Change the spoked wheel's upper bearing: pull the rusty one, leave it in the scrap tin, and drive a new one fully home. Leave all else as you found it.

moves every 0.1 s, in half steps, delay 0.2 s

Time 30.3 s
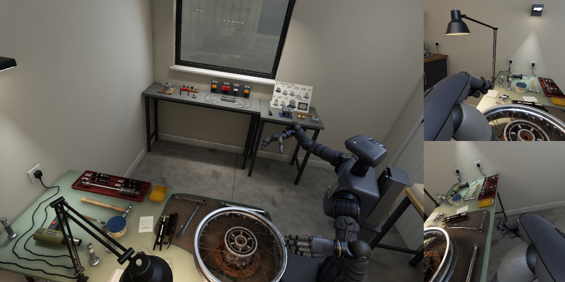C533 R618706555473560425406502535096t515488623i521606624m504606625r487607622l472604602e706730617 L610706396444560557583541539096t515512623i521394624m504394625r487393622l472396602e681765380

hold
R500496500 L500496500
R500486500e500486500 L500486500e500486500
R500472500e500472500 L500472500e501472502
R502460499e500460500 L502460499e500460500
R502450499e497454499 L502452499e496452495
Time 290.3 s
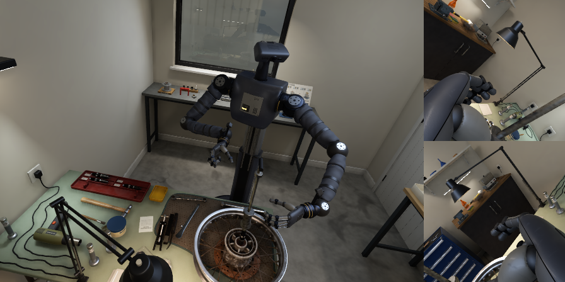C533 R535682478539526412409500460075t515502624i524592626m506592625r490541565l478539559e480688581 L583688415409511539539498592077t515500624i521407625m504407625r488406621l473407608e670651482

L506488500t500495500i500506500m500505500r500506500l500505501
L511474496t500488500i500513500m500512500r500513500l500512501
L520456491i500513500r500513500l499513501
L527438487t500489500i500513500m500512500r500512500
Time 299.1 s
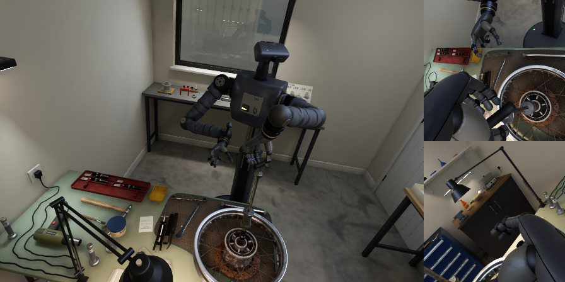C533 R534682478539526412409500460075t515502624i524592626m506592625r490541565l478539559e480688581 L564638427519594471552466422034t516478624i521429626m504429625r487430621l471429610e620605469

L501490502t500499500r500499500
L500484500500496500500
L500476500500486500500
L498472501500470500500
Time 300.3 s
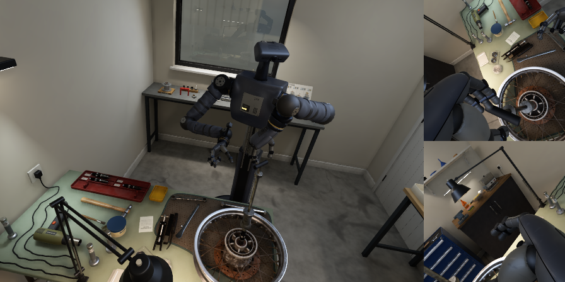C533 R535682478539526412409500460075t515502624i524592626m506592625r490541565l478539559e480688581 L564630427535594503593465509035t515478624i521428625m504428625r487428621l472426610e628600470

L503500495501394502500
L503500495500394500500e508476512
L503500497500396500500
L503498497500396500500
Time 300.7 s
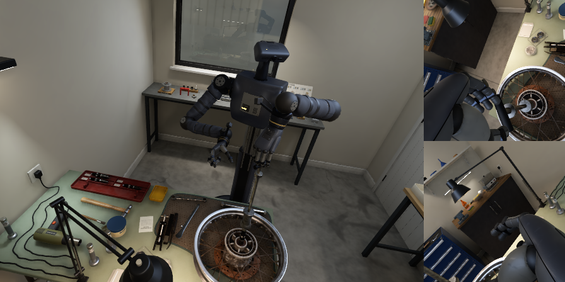C533 R534682478539526412409500460075t515502624i524592626m506592625r490541565l478539559e480688581 L564631426521594527559466573035t515478624i521428625m504428625r487428621l472426610e633596472

L504500499500396500500e482478510
L504502499500400500500
L504510499500412500500
L503518501500430500500
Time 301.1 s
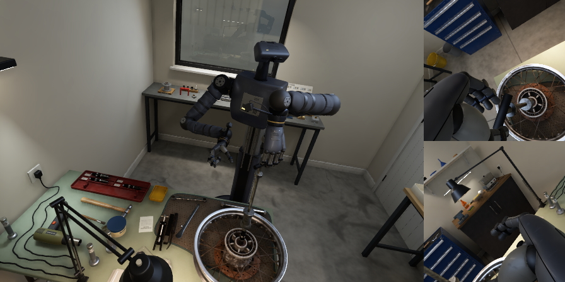C533 R534682478539526412409500460075t515502624i524592626m506592625r490541565l478539559e480688581 L564631426496594534489466593035t515478624i521428625m504428625r487428621l472426610e632591474

L503526501500452500500e492498501
L502526499500472500500
L502522499500488500500
L500516500t500495500i500503500m500505500r500504500l500504500
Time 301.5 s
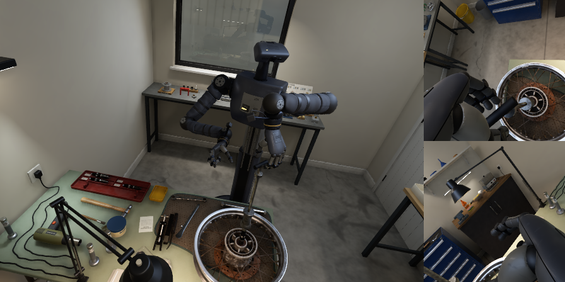C533 R534682478539525412409500460075t515502624i524592626m506592625r490541565l478539559e480688581 L564635426481594528448466578035t515478624i521428625m504428625r487428621l472426610e629590475

L500508500500500500500
Li500504500m500505500r500504500l500504500
Lt500496500i500503500m500505500r500504500l500505500
L501500502t500496500i500503500m500505500r500504500l500505500
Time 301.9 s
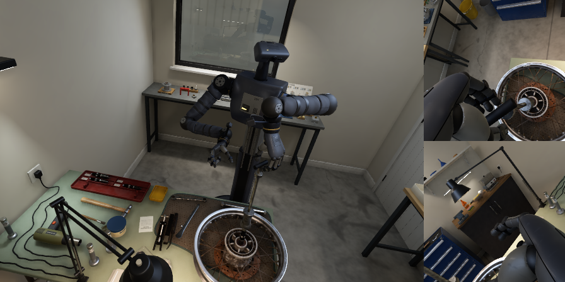C533 R534682478539526412409500460075t515502624i524592626m506592625r490541565l478539559e480688581 L564638425480594528445466577027t515474624i521431625m504433625r487431621l472429610e629591474

Li500503500m500505500r500504500l500506500
Lt500496500i500503500m500501500r500504500l500506500
Lt500496500i500503501r500504500l500506500
Lt499496500i500503500r500504500l501506500
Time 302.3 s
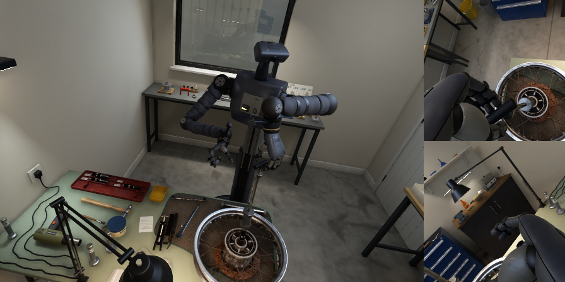C533 R534682478539526412409500460075t515502624i524592626m506592625r490541565l478539559e480688581 L564638426480594528445466577019t516470624i521435625m504437626r487436621l472435610e629591474

Lt499496500i500504500r500504500l501506500
Lt500498500i500501500r500500501l500506500
Lt501487496i499508498m500504499r500502499l500499499
Lt504469485i499517493m500509496r501505498
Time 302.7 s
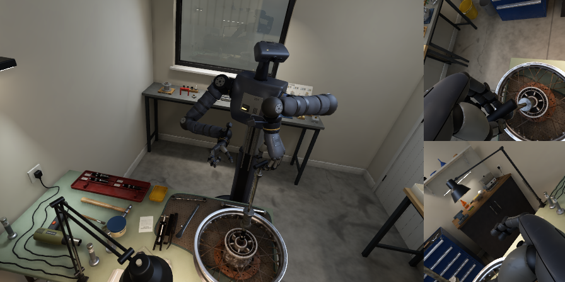C533 R534682478539526412409500460075t515502624i524592626m506592625r490541565l478539559e480688581 L564638426480594528445466577015t515467625i521437626m504437626r487439622l473443610e629591474

Lt507456473i498526488m501514494r501508497
L498500501500502500500t507457473i499527488
L498500501500512500500t506457473i496528487m501515494
L496498501500526500500t504457473m500514494
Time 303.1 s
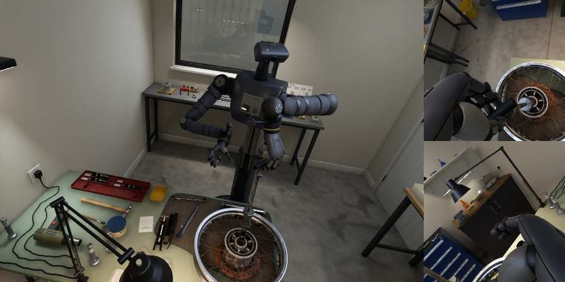C533 R534682478539526412409500460075t515502624i524592626m506592625r490541565l478539559e480688581 L564638426480594528446466577010t517463624i526438625m504438625r488440621l472441609e629591474

L496500499500542500500l500501500
L496500499500560500500
L494500502500578500500e522508497
L492500503500588500500
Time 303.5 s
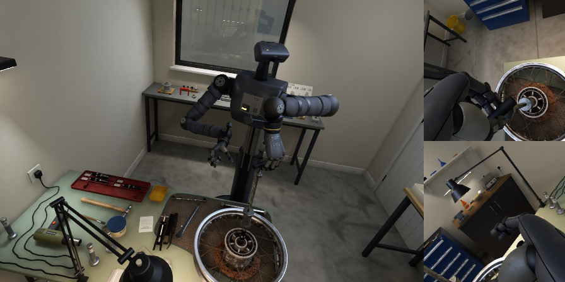C533 R535682478539526412409500460075t515502624i524592626m506592625r490541565l478539559e480688581 L564638426488594532466466588010t518463624i523437626m504439625r488442621l472442609e630592474

L492500503500590500500
L491500505500592500500
L492498507500594500500e509518495
L492498509501594502500e500514494
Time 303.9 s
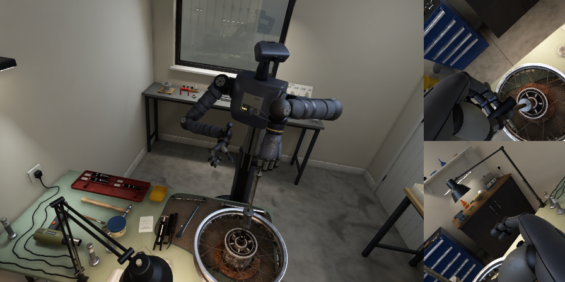C533 R535682478539526412409500460075t515502624i524592626m506592625r490541565l478539559e480688581 L564638426510594532528466590010t518463624i523437626m504439625r488442621l472442609e634595472

L493498511501592502500e496518493
L495498510500592500500e489520491
L496498512500594500500e480518490
L496498514500594500500e477514493
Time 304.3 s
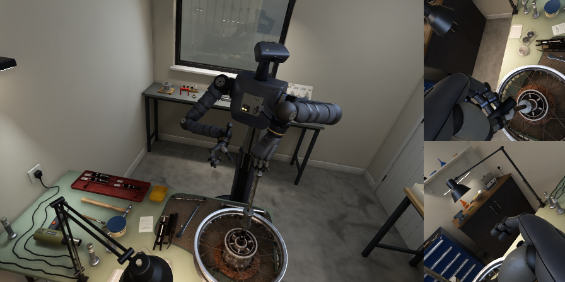C533 R535682478539526412409500460075t515502624i524592626m506592625r490541565l478539559e480688581 L564638426529594518580466550010t518463623i523437626m504439625r488442621l472442609e635599471

L498498513502594499500t503458473i497529486e472512497
L500498513502594499500
L500498513500592500500
L502498512500588500500
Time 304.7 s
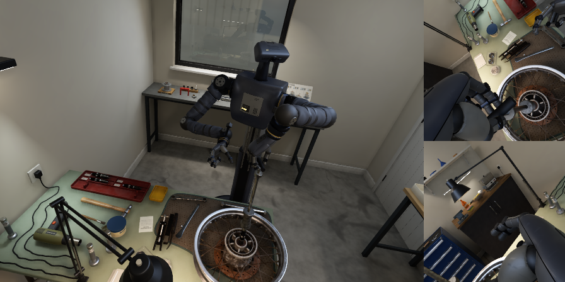C533 R534682478539526412408500460075t515502624i524592626m506592625r490541565l478539559e480688581 L564638426534594494593466486010t517463623i521437626m504439625r488442621l472442609e630603470

L502498512501578497500
L501498510501564497500t503459474i501530486m501514493e472496503
L503498508502544499500
L503498508500526500500
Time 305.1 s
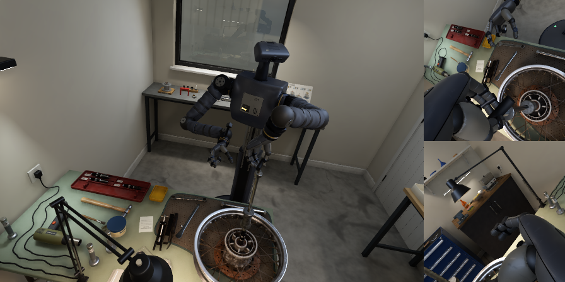C533 R534682478539526412408500460075t515502624i524592626m506592625r490541565l478539559e480688581 L564638426524594476567466434010t517463623i519437625m504439625r488444620l472442609e623605469

L503498508499512498500
hold
hold
Lt501462479i500527488m501512494r500503499
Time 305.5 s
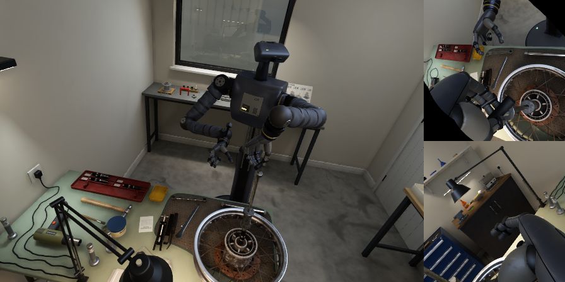C533 R534682478539526412409500460075t515502624i524592626m506592625r490541565l478539559e480688581 L564638426519594472555466424010t517463623i520437625m504439625r488443620l472442609e620605469

Lt500481493i500513496m500506498r500501500
Lt500501500i499500500m500499500r500499500
Lt500501500i499498500m500498500r500498500l500498500
Lt501502499i500497500m500497500r500497500l500496500
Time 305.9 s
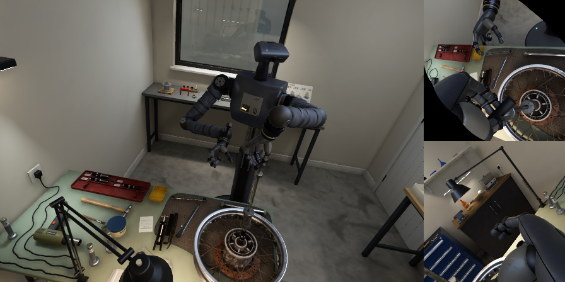C533 R534682478539526412409500460075t515502624i524592626m506592625r490541565l478539559e480688581 L564638426519594472555466424011t516464624i520437626m504439625r488443621l472442609e620605469

Lt501502499i500496500m500496500r500496500l500495500
Lt500510500i500491500m500491500r500489500l500490501
Lt499513500i501493500r500489501l500489501
Lt499510501i501497500r500491501l500490500
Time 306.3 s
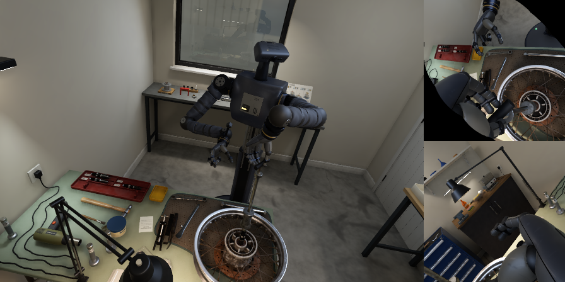C533 R534682478539526412409500460075t515502624i524592626m506592625r490541565l478539559e480688581 L564638427520594472555466424018t517468624i520434626m504436625r488440621l472439609e620605469

Lt499504501
Lr500498500
L500494500
L500488500
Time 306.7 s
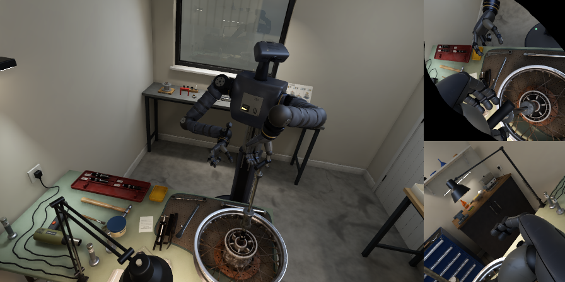C533 R534682478539526412409500460075t515502624i524592626m506592625r490541565l478539559e480688581 L564638427520594472555465424036t515479625i520428626m504428625r488429622l472427609e620605469

L498480501500492500500
L498474501500478500500
L498474501500458500500
L497478499500438500500
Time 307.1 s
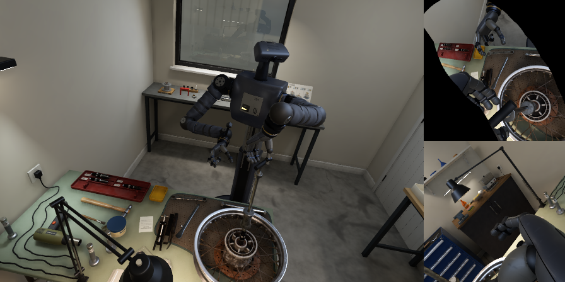C533 R534682478539526412409500460075t515502624i524592626m506592625r490541565l478539559e480688581 L564635427521594473558466426035t515479625i520428626m504428625r488428621l472426609e620603470

L497484497500420500500e528486503
L496494495501406502500e539486502
L499498496501398502500
L501500496500396500500
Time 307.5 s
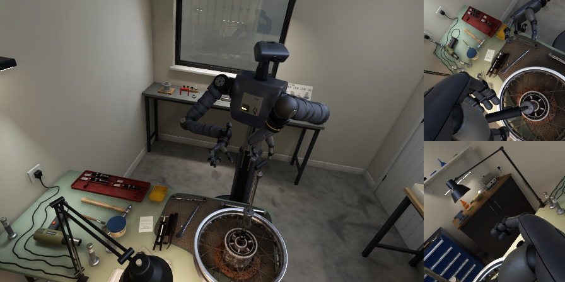C533 R534682478539525412409500460075t515502624i524592626m506592625r490541565l478539559e480688581 L564630427532594487587465465035t515478625i520428626m504428625r488428621l472426609e623601470

L500500494500396500500e534486508
L498500494500396500500
L501500496500396500500
L501498496498396501500e512476511
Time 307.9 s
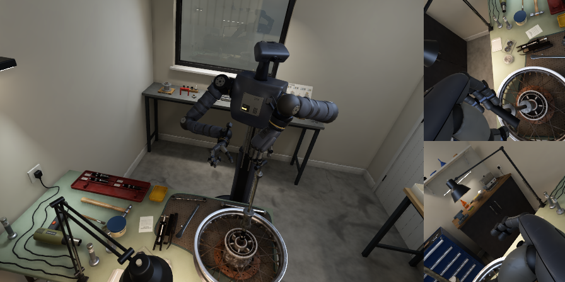C533 R535682478539526412409500460075t515502624i524592626m506592625r490541565l478539559e480688581 L564631426531594514586466538035t515478625i520428626m504428625r488428621l472426609e631598471

L503498497498396501500
L504500499500396500500e495476510
L506502498501396502500
L503500497500398500500e478478509
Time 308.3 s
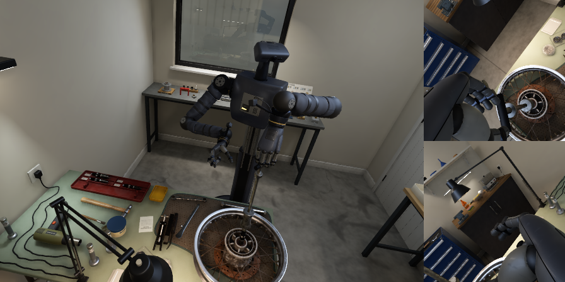C533 R534682478539526412409500460075t515502624i524592626m506592625r490541565l478539559e480688581 L564631426512594532533466588035t515478625i520428626m504428625r488428621l472426609e634594473

L504506499500408500500
L503514501500422500500
L503522501500442500500
L502528499500462500500
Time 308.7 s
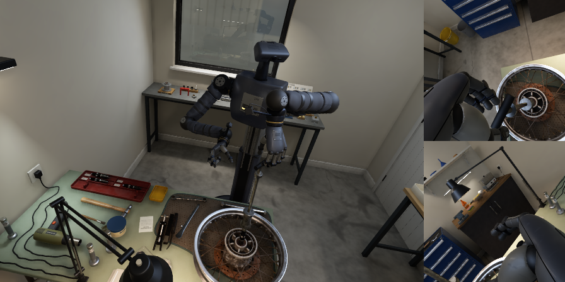C533 R534682478539526412409500460075t515502624i524592626m506592625r490541565l478539559e480688581 L564632426487594531466466588035t515478625i520428626m504428625r488428621l472426609e630589475

L502526499500480500500
L500520500t500496500i501503500m500502500r500501500l500502500
L500512500t500493500i501506500m500505500r500505500l500505500
Li500506500l500506500
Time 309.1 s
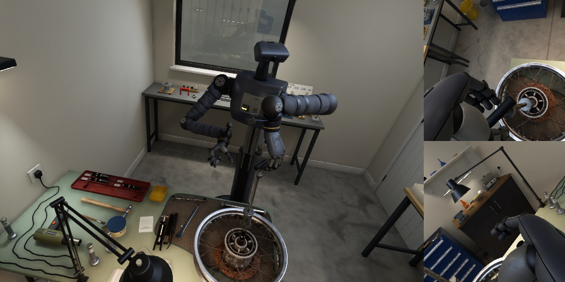C533 R534682478539526412409500460075t515502624i524592626m506592625r490541565l478539559e480688581 L564637426480594527445466576035t515478625i521428626m504428625r488428621l472426609e628591474

Lt500494500i500506500m500505500r500505500l500505500
Lt500494500i500506500m500505500r500505500l500505500
Li500502500m500505500r500505500l500505500
Lt500494499i500501499m500505500r500505500l500505500
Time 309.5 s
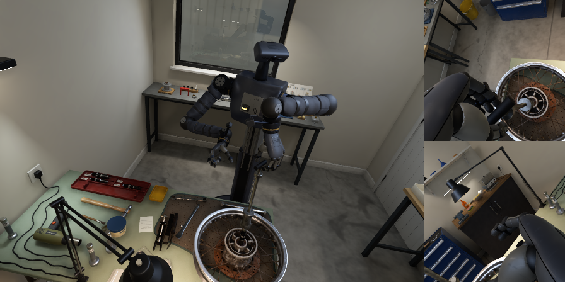C533 R534682478539526412409500460075t515502624i524592626m506592625r490541565l478539559e480688581 L564638426480594527445466577021t515471625i521435626m504434625r488434621l472432609e629592474

Lt500494499m500505500r500505500l501505500
Lt499499500m500505500r500505500l501505500
Lt501488496i499509498m500504498r500504500
Lt503470486i499519494m501508495l500502500
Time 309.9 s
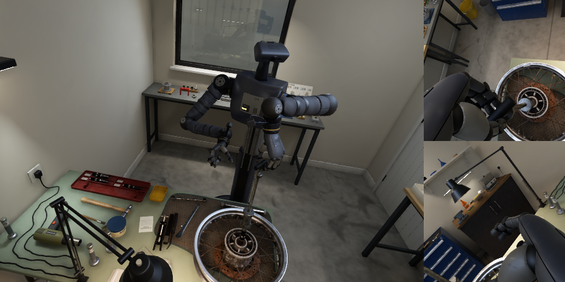C533 R535682478539526412409500460075t515502624i524592626m506592625r490541565l478539559e480688581 L564638425480594527445466577014t516466625i521435626m504438626r488439622l472438609e629592474

Lt506455473i499527489m501513493
Lt506455472i499527488m501514493r501507497
L499498503500508500500i500528488m501515493r501508497e501494504
L501498502500518500500t506458473i503529487
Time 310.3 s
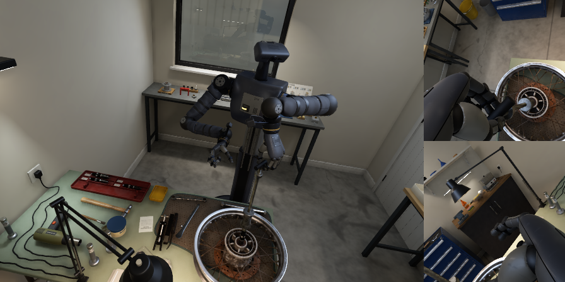C533 R534682478539526412409500460075t515502624i524592626m506592625r490541565l478539559e480688581 L564638425480594527445466577010t516463624i517436625m504439625r488442622l473442609e629592474

L498498501500534500500r500505498
L497498499500552500500t503458473
L496498499500568500500
L494498502500582500500e520510496
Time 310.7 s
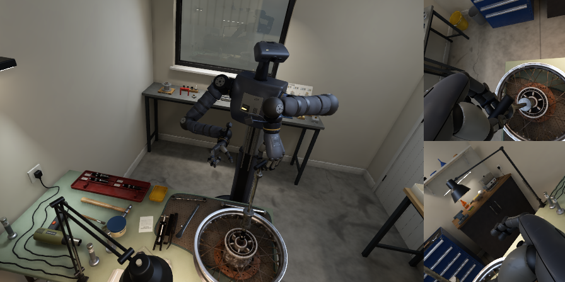C533 R534682478539526412409500460075t515502624i524592626m506592625r490541565l478539559e480688581 L564638426486594531462466586009t518462623i520436626m505439625r488445621l473442609e630591474

L492498503500590500500
L493498504500592500500
L493498504500594500500e510520492
L494498506500594500500t502458474i500530486e504516494
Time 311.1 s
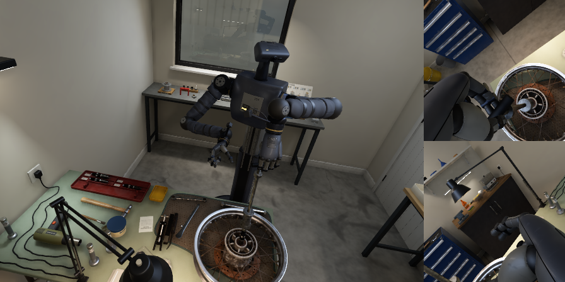C533 R535682478539526412409500460075t515502624i524592626m506592625r490541565l478539559e480688581 L564638426507594533520466592009t518462623i520436626m504439625r487445620l473442609e634594473

L494498508500592500500e497518492
L495498510500592500500e493520492
L495498510500594500500e487520492
L496498512502594499500e479516494
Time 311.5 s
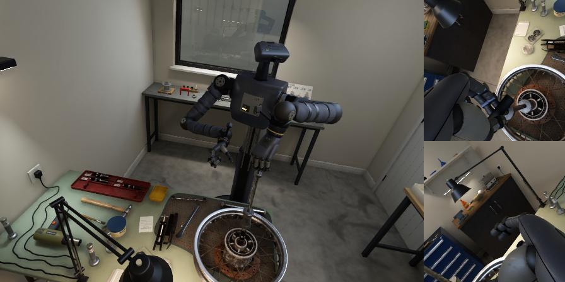C533 R535682478539526412409500460075t515502624i524592626m506592625r490541565l478539559e480688581 L564638426527594520575466557010t518462623i520436626m504440625r487445620l473442609e635599471

L497498511502594499500t501458474e473514494
L497498511500594500500e469512496
L500496513500592500500
L502496512499592498500
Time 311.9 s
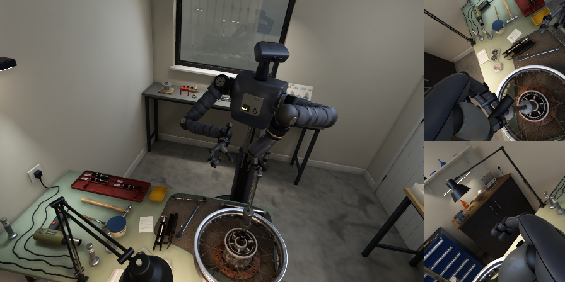C533 R535682478539526412409500460075t515502624i524592626m506592625r490541565l478539559e480688581 L564638426534594498594466494010t518462623i520436626m504440625r487445620l473442609e631602470

L502496512501584497500
L502496512502572499500
L501496510502554499500
L503496509499536498500t500458474m500515492e485496501
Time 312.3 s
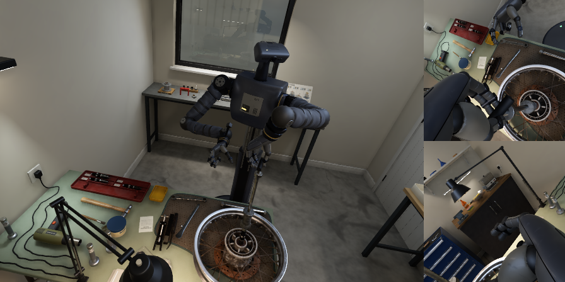C533 R534682478539526412408500460075t515502624i524592626m506592625r490541565l478539559e480688581 L564638426525594477571466438010t517463623i520436626m504439625r487445621l473442609e624605469

L503496509499518498500e494492500
hold
L501496508
hold
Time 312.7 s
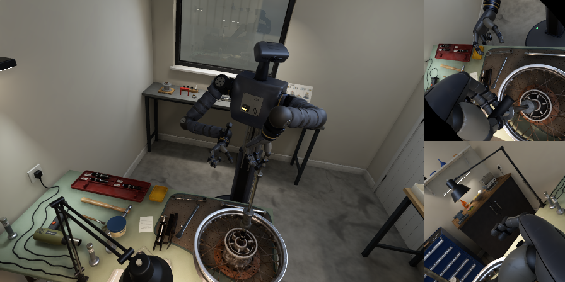C533 R534682478539526412409500460075t515502624i524592626m506592625r490541565l478539559e480688581 L564638426519594472555466424010t516463623i520436626m503440625r487445621l473442609e621605469

Lt501462479i500527488m502514493r501504499
Lt499481492i500513496m501506497r500502499
Lt500501500i501500500m499500500r500499500
Lt500501500i501498500m499498500r500498500l500498500
Lt500502500i501497500m500497500r500497500l500496500
Lt500502499i500496500m500496500r500496500l500495500
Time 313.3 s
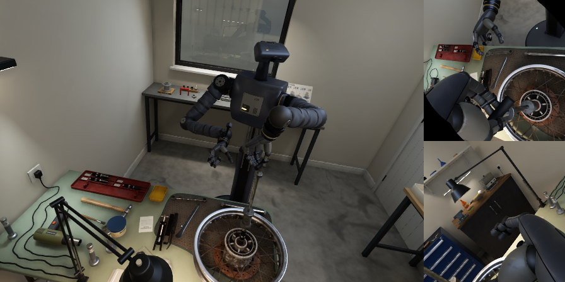C533 R534682478539526412409500460075t515502624i524592626m506592625r490541565l478539559e480688581 L564638426519594472555466424013t516466624i520436626m503439625r487444621l473442609e621605469

Lt500510499i501491500m500491500r500489500l500490500
Lt500513500i501493500m500492500r500489501l500490500
Lt499511501i501498500m501494500r500489501l500490500
Lt499504501
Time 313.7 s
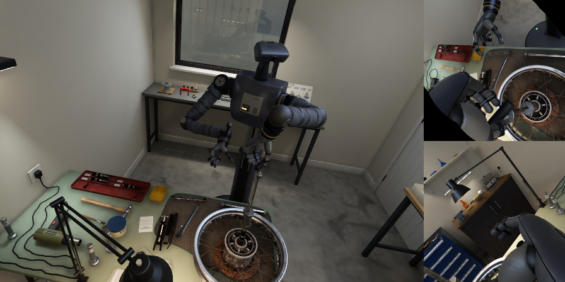C533 R534682478539526412409500460075t515502624i524592626m506592625r490541565l478539559e480688581 L564638427520594472555466424026t516472624i520429626m503432625r487436621l472433609e621604469

hold
L500496500t500498500
L500488500
L500480500500492500500
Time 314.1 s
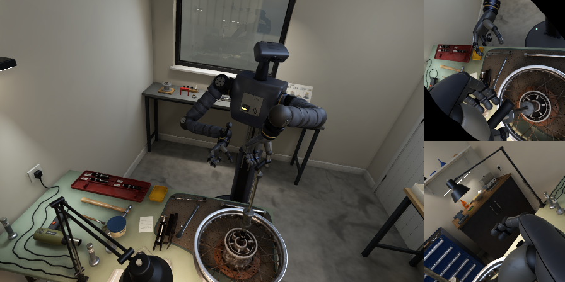C533 R534682478539526412409500460075t515502624i524592626m506592625r490541565l478539559e480688581 L564638427520594472555466424035t515479625i521429626m504428625r487428622l472426609e621604469

L498474501500480500500
L497474499500460500500
L497478499500438500500
L497484497500418500500e528486503
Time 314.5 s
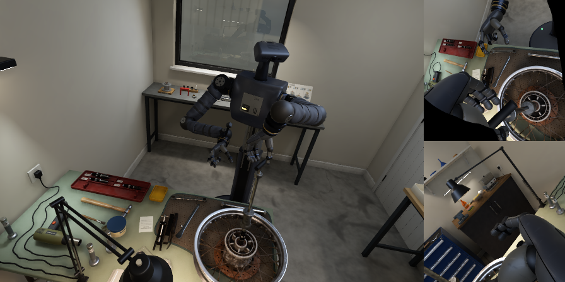C533 R534682478539526412409500460075t515502624i524592626m506592625r490541565l478539559e480688581 L564633427523594474563466430034t515478624i521429626m504428625r487428622l472426609e620603470

L497492497500406500500e540484506
L499498496501398502500e543488503
L500500494501396502500
L500500494500396500500
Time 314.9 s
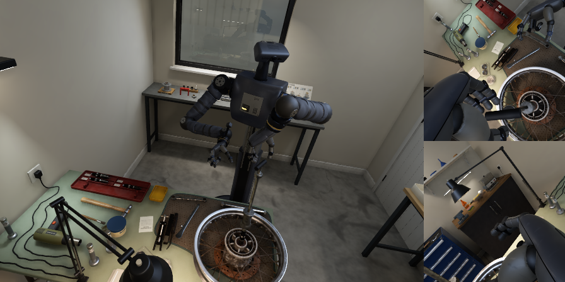C533 R534682478539526412409500460075t515502624i524592626m506592625r490541565l478539559e480688581 L564631427534594494592465483034t515478624i521429626m504428625r487428622l472426609e625600471

L499500496500396500500e526480508
L501500496500396500500
L501500496500396500500
L503500497500396500500e504476511
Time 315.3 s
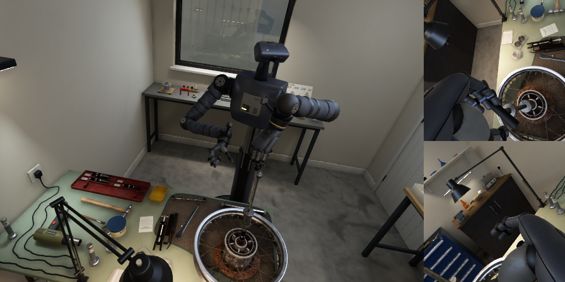C533 R534682478539526412409500460075t515502624i524592626m506592625r490541565l478539559e480688581 L564631426528594520577466554034t515478624i521429626m504428625r487428622l472426609e632597472

L505500496500396500500
L503498497500396500500
L504500499500398500500e480478511
L504506499500408500500
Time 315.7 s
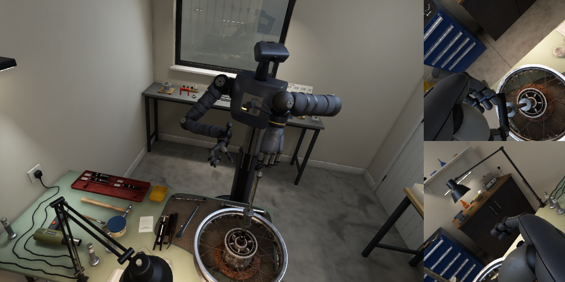C533 R534682478539525412409500460075t515502624i524592626m506592625r490541565l478539559e480688581 L564631426509594533524465591034t515478624i521429626m504428625r487428622l472426609e633592474

L503514501498422501500
L503524501500442500500
L504528499500462500500
L502526499500480500500
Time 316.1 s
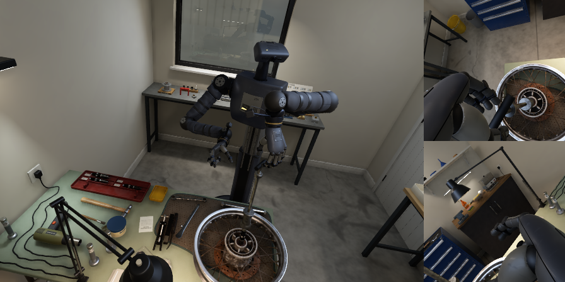C533 R534682478539525412409500460075t515502624i524592626m506592625r490541565l478539559e480688581 L564633426483594530456466583034t515478624i521429626m504428625r487428622l472426609e629589475

L500520500t500498500i500503500m500502500r500502500l500502500
L500510500t500495500i500506500m500505500r500506500l500505500e498498501
Lt500495500i500506500l500505500
L499498503t500495500i500506500m500505500r500506500l500505500
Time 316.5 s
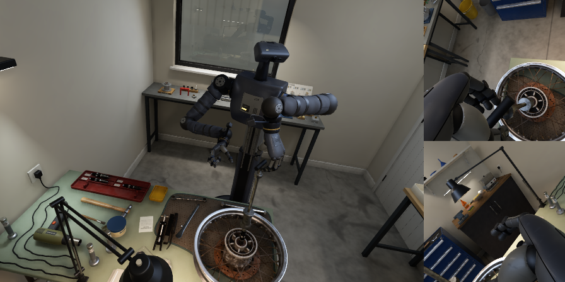C533 R534682478539526412409500460075t515502624i524592626m506592625r490541565l478539559e480688581 L564638425480594528445466576032t515477624i521430626m504429625r487429622l472427609e629591474

Lt500496500i500506500m500505500r500506500l500505500
Lt500496500i500501499m500505500r500506500l500505500
Lt500496500m500505500r500506500l500505500
Lt500496500i500500499m500505500r500506500l500505500
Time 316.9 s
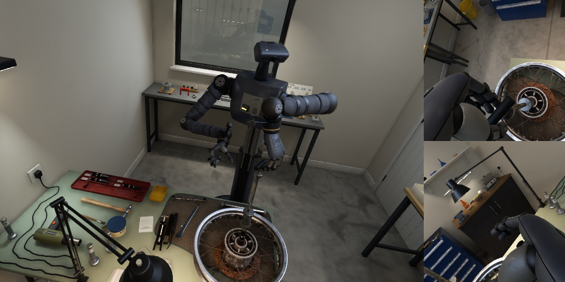C533 R534682478539526412409500460075t515502624i524592626m506592625r490541565l478539559e480688581 L564638425480594528446466577020t515471624i521435626m504436625r487437622l472433609e629590475

Lt500495500m500505500r500506500l500505500
Lt500495500i501500500m500501500r500506500l500505500
Lt500498499i500501500m500502499r500501500l501502500
Lt502479491i499512496m501508496r500498499
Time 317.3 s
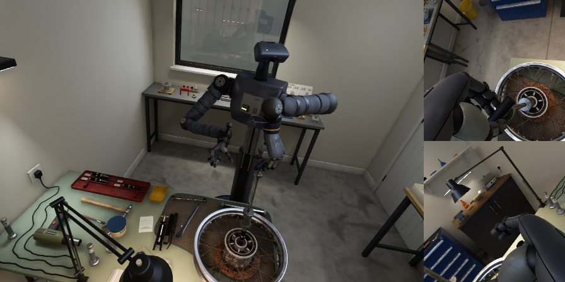C533 R534682478539526412409500460075t515502624i524592626m506592625r490541565l478539559e480688581 L564638426480594528446466577015t516467625i521434625m504440626r487444622l472440609e629590475

Lt504463480i499521492m501513494
Lt506455472i499526489m501516492r501500499
Lt505461478i499524491m501515493r501506498
L500500500500506500500t503467482i499521492m501514493r501505498
L500500500500518500500t502470485i499519493m501513494
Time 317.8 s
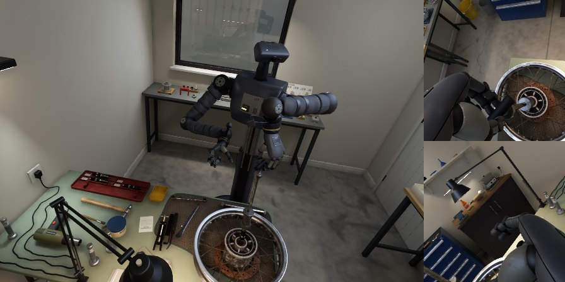C533 R534682478539526412409500460075t515502624i524592626m506592625r490541565l478539559e480688581 L564638426480594528446466577010t516463623i521435625m504439626r487443621l473441609e629590475

L498500501500534500500m500513494r500502499
L496500499500552500500
L494500500500570500500i500520493
L494500502500582500500e522510495
